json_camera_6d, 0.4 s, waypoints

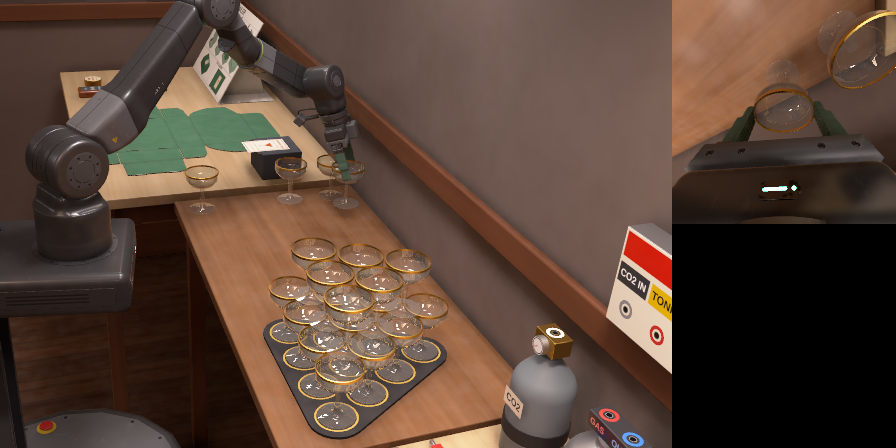R 31 -137 1995, 26 88 40, 14 -44 89, 82. Base. Camera 908, 6 -89 -45
{"arm": {"position": [0.031, -0.137, 1.995], "rotation": [-0.957, 0.170, 0.235, 0.138, -0.444, 0.886], "gripper": 0.082}, "base": [0.000, 0.000, 0.000]}

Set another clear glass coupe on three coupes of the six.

{"arm": {"position": [0.015, -0.133, 1.846], "rotation": [-0.957, 0.169, 0.235, 0.139, -0.442, 0.886], "gripper": 0.078}, "base": [0.000, 0.000, 0.000]}
